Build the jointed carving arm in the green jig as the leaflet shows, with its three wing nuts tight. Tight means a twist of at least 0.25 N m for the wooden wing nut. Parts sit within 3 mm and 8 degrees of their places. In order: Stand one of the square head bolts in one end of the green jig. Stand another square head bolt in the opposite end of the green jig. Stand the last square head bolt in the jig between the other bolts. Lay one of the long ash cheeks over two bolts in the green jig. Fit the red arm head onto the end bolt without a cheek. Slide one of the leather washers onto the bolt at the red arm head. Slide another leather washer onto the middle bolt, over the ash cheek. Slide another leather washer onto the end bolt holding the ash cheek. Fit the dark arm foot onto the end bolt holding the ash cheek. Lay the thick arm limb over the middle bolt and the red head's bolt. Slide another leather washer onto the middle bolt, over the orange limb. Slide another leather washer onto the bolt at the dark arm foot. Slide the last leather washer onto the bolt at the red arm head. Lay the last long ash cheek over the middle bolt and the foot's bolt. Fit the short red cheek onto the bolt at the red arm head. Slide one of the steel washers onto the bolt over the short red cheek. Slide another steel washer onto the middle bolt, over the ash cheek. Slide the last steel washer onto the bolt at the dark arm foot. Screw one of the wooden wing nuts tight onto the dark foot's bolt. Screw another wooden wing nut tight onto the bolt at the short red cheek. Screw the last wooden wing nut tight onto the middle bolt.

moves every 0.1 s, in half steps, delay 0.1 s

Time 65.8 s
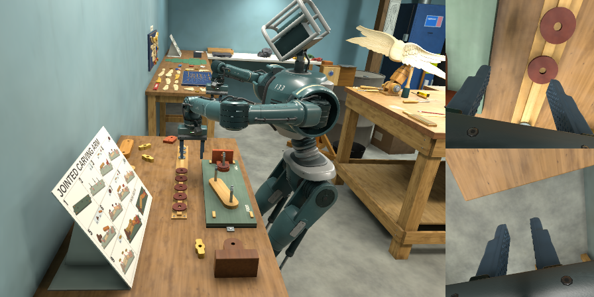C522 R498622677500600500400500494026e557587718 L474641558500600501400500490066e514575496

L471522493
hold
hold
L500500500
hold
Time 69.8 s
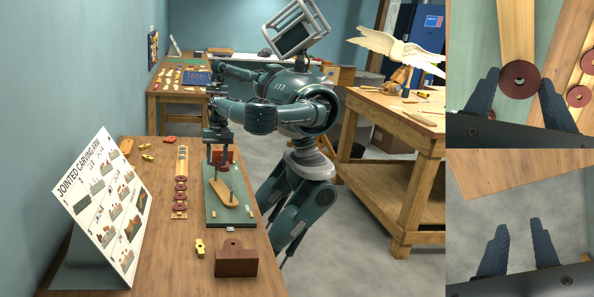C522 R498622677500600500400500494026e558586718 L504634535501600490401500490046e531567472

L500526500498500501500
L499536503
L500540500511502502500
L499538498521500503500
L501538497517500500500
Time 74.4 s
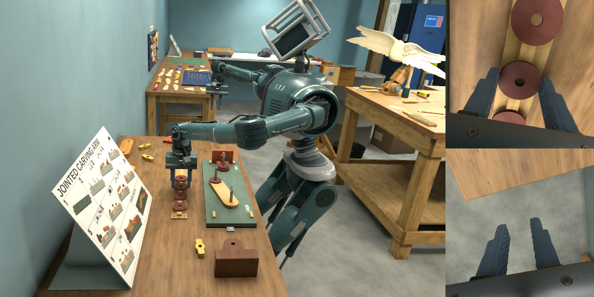C522 R498622677500600500400500494026e557587718 L473651526499600501400500490046e527578475

L554426473503500501500
L573438462506500498500
L584458457506500498500
L591472453507500500500
L596482452507500500500
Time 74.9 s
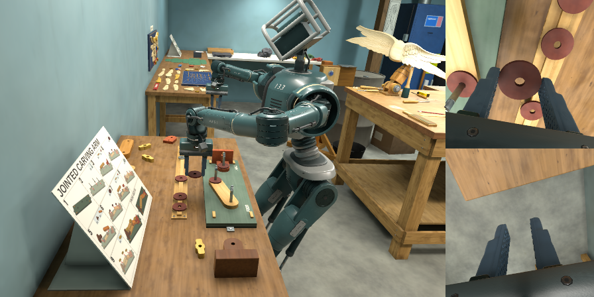C522 R498622677500600500400500494026e558587718 L490635517498600505400499490046e547571460

L594488453506500498500
L586488456506500498500
L566492465506500498500
L543494478
L520498491
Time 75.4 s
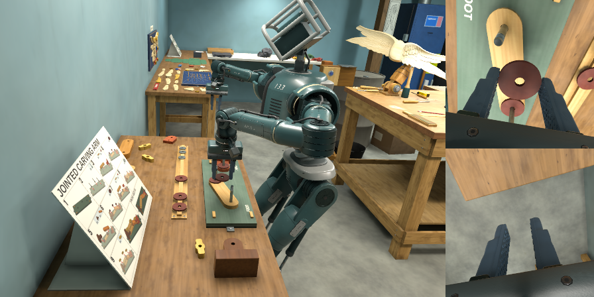C522 R498622677500600500400500494026e558587718 L512632506498599510400499490046e571573452

L506500498
hold
hold
L508502487
L518502476
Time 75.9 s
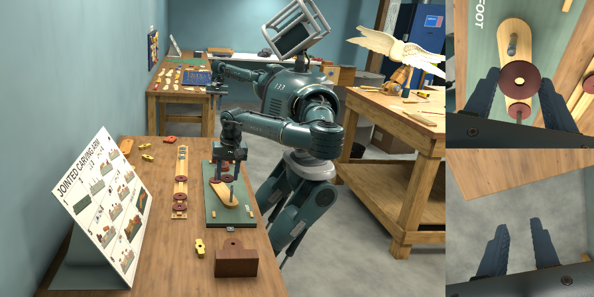C522 R498622677500600500400500494026e558587718 L514632503499599510400500490046e573573452

L519504475
L517506479
L513508487
L507508493
L501512497
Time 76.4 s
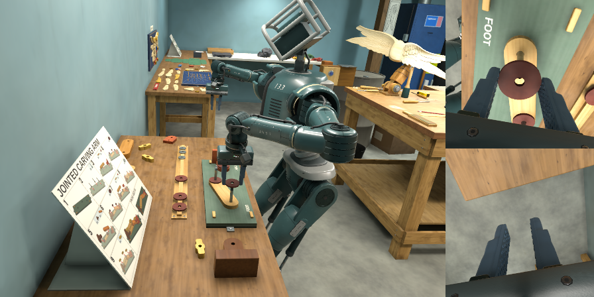C522 R498622677500600500400500494026e558587718 L518633499499599510400500490046e580574451

L499516498
L501526497
L501536497
L500540500490500500500
L499538503480500499500e462500501
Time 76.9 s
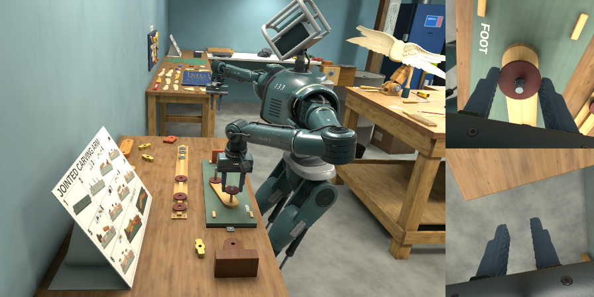C522 R498622677500600500400500494026e558587718 L518641499499600508400500490046e578576451

L499538503483500500500e467500501
L500536500e482502502
L499528498
L499518498
L500510500
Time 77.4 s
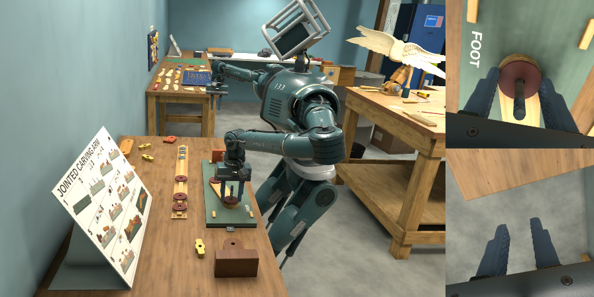C522 R498622677500600500400500494026e558587718 L518650499499600500400499490046e573576452

hold
hold
L500500500500500500514
hold
hold
hold
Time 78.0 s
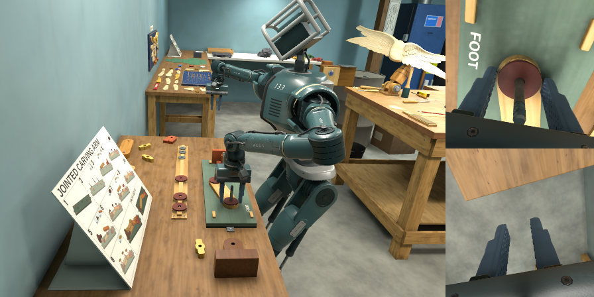C522 R498622677500600500400500494026e558587718 L518650499499600500400499490060e573577452

L500496500
L500482500
L500462500
L501440502
L500424500
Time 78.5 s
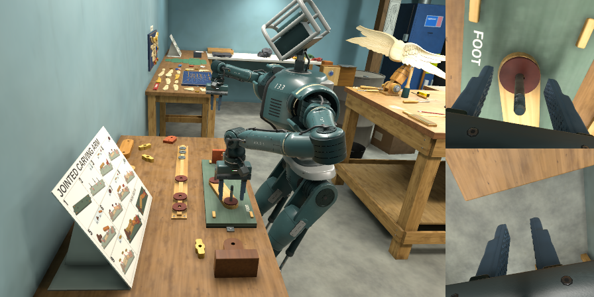C522 R498622677500600500400500494026e558587718 L518644499499600500400499490060e575575451

L500422500
L500432500501500497500
L500450500
L500468500
L500486500
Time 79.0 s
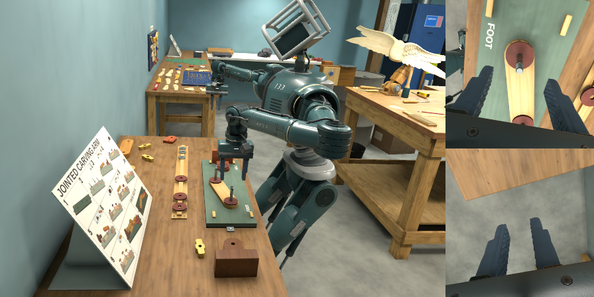C522 R498622677500600500400500494026e558587718 L518627499500600500400500490060e576572451

L500496500
hold
hold
B500500504
B500501515
B500502531
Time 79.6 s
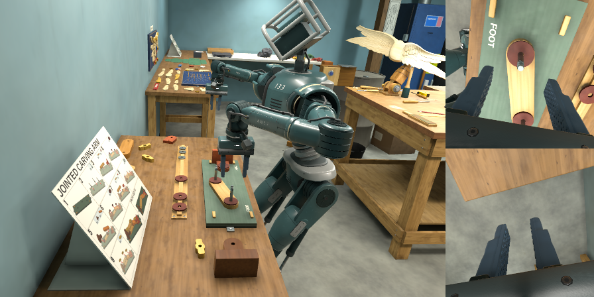C522 R496622675500600500400500492026e555587717 L519626498500600500401500488060e578572451

B500503546
B500503558
B501503566
B501504569
B500504566
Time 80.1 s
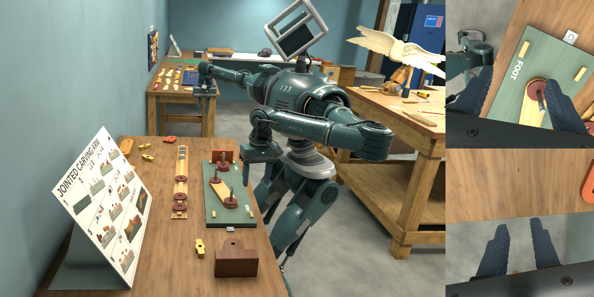C522 R478622649500600500405500468026e528586706 L543626482500600500406500465060e608572451

L500500500 B500504560
B500503551
B500502538
B500501523
hold
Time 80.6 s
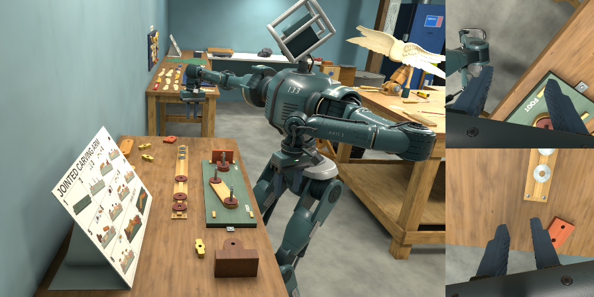C522 R470622632500600501411500455026e509586693 L559626476500600500413500451060e631572456

hold
hold
hold
hold
L486506476500484500497
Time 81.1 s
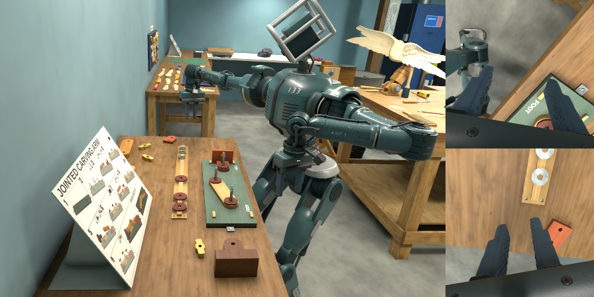C522 R470622632500600500411500455026e509587693 L559626476500600500413500451060e631572456

L468512449500466500500
L454518425500452500500
L446520411498442501500
L442520404498438501500
L440520405498436501500
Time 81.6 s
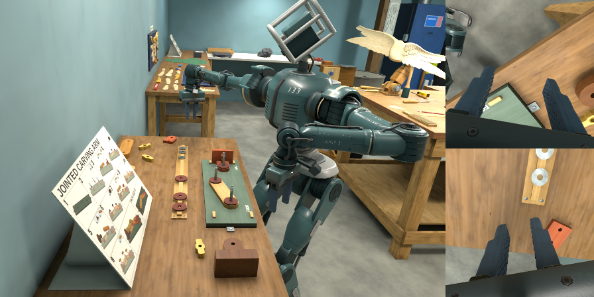C522 R470622632500600500411500455026e509587693 L547630456500600501443501418057e622572453

L440520405498436501500e442496493
L442520404498438501500
L443518406498440501500
L446520413498442501500
L457514433498456501500
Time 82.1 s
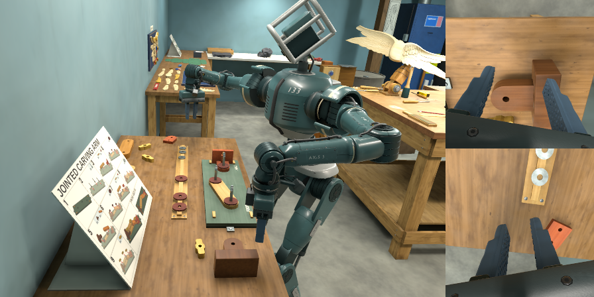C522 R470622632500600500411500455026e509587693 L532636431500600501496501400057e603574452

L472508456498470501500
L487504477
L495502493498496501500
hold
L500498500
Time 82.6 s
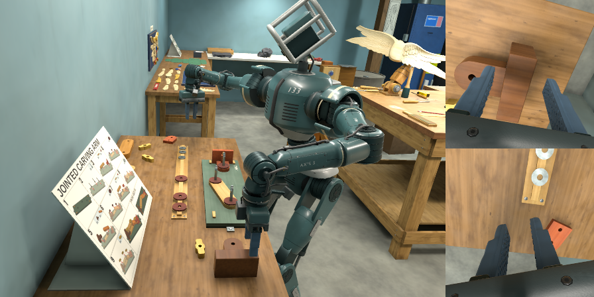C522 R470622632500600500411500455026e509587693 L528637425500600500510500401057e597575453

hold
hold
L489512498
L479524497500500500489
L480534499
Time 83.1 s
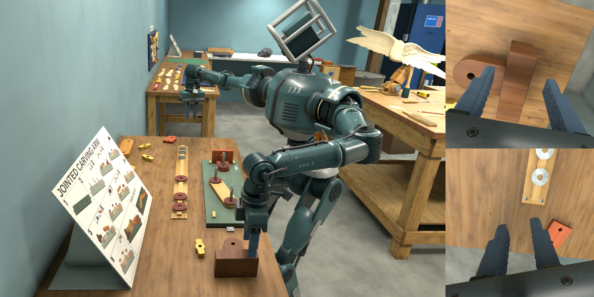C522 R470622632500600500411500455026e509587693 L526640425500600500510500401052e595576453

L490536500e488508503
L497532499
L499522498
L500512500
hold
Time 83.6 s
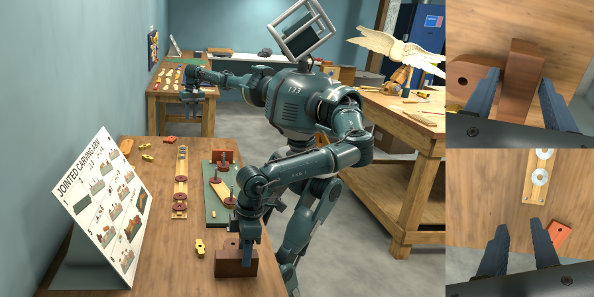C522 R470622632500600500411500455026e509586693 L525647425500600500510500401046e592578454

hold
L500500500500500500460
L500500500500500500460
L500500500500500500460
L500500500500500500464
L498496501
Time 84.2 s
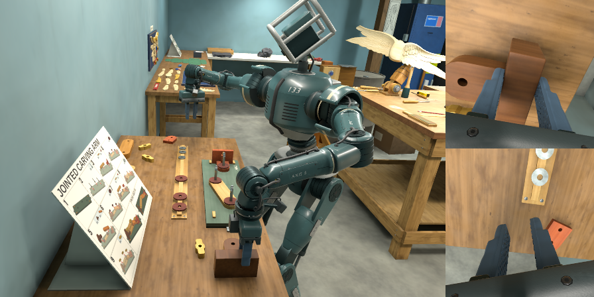C522 R470622632500600500411500455026e509586693 L525647425500600500510500401036e592578454

L499476506
L498456518
L496452554502500499500
L494458587503500498500
L492464602505500497500e512478499
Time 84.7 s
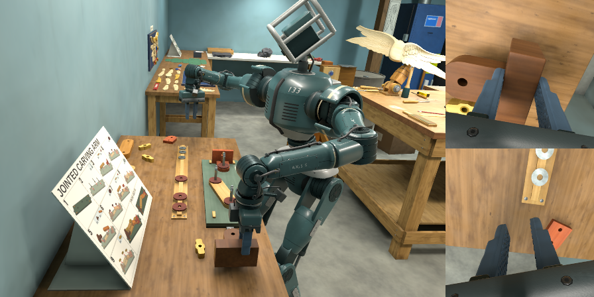C522 R470622632500600500411500455026e509586693 L524639433500600501510501401035e595574453

L492464602505500497500
L492466605505500497500
L492466605505500497500
L491468600506500498500
L491470593506500498500e482480505
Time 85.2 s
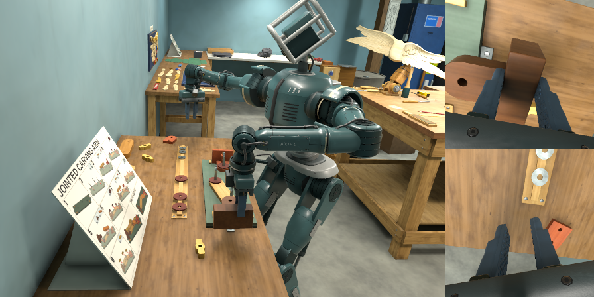C522 R470622632500600500411500455026e509587693 L522630461503600504510504401035e594570454

L495476571503500498500e482484505
L495484547503502498500e488492503
L499492523
hold
L500498500
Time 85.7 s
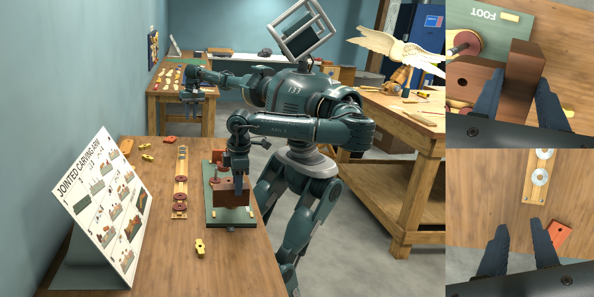C522 R470622632500600500411500455026e509586693 L521625475505600507509507401035e591568455

hold
L499500503
L503500512
L509500523
L512502528
L513504530
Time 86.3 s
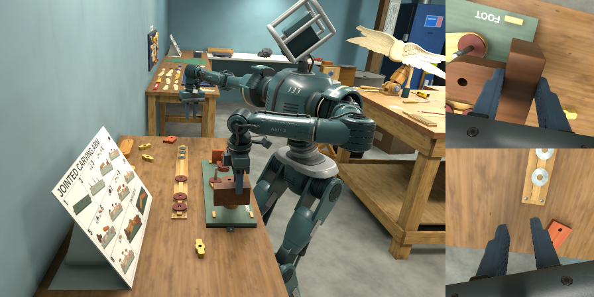C522 R470622632500600500411500455026e509586693 L522625478505600507509506401035e591568454

L510504525500498500500
L506504520
L503506512
L502508506
L501512502
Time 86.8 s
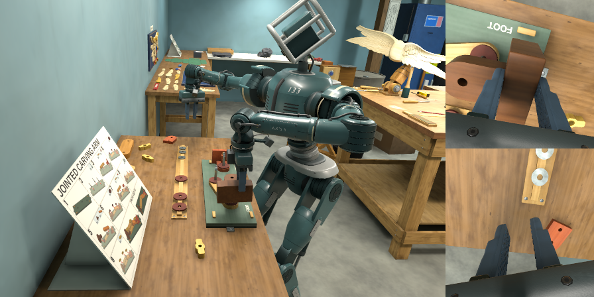C522 R470622632500600500411500455026e509586693 L524627483505600507510506401035e591569454

L500516500
L500512500
hold
L500498500
hold
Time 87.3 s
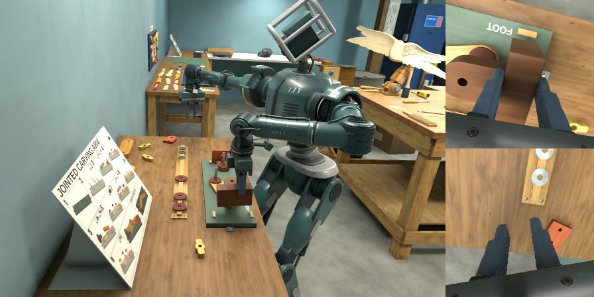C522 R470622632500600500411500455026e509586693 L524630484505600507510506401035e591570454

hold
L499506498
L498514497
L499518498
L500518500498500501500
L501518502492500503500
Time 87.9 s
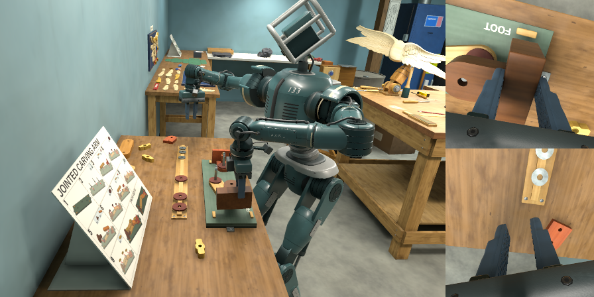C522 R470622632500600500411500455026e509586693 L524634483505600507510506401035e591571454

L502520503488500503500
L502522503491500504500
L501524502
L500518500500500500500e494504502
L498510501500502500500e494498502
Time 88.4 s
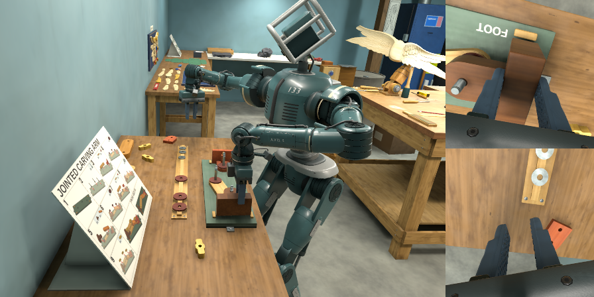C522 R470622632500600500411500455026e509586693 L524640484503600500510500400035e590573454

L497502499
L500502500499504503500
L500502500501502504500
L501504502501498504500
L502506499
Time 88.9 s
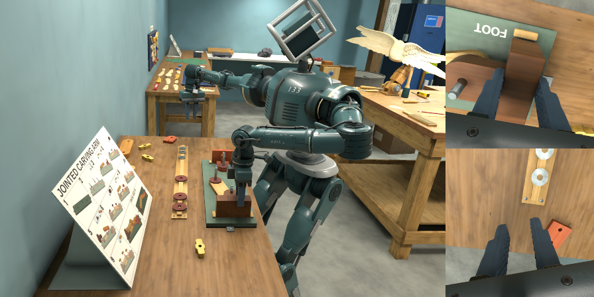C522 R470622632500600500411500455026e509586693 L524641484501600500509500400035e591573454

L502508499499498503500
hold
L501500502
hold
hold
R476508490500504500540 L500500500500500500513
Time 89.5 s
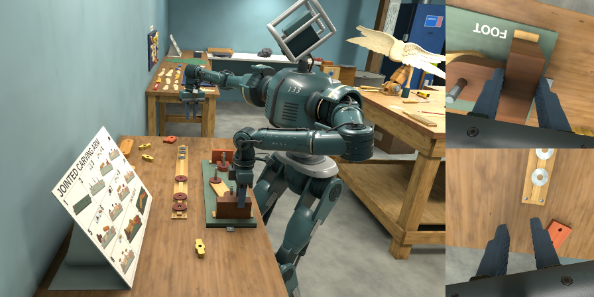C522 R470622632500600500411500455026e509586693 L524642484499600500509500400035e592574454

R451516478500506500500 L500496500
R429526466500510500500 L500472500
R414530459499512503500 L506448498500504500500
R407532457499512503500 L534442486500524500500
R406532458498512501500 L567452474500546500500
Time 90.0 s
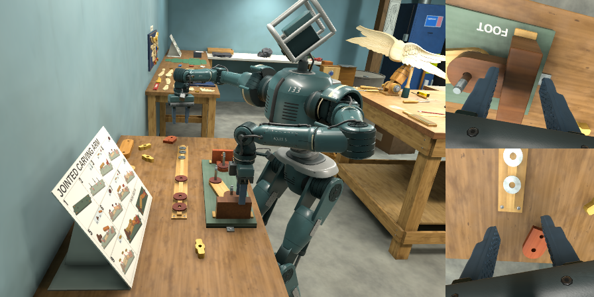C522 R454628624499600501407500462058e494574684 L525635483499600500506500400048e596571453

R406532455498512501500 L588468466502560499500
R406532455499514503500 L597482465502566499500
R406532458499514503500e440472422 L598486462499568498500
R406532458498512504500e444480417 L598486462499570498500
R405532456498512504500e450488413 L599486464501570497500
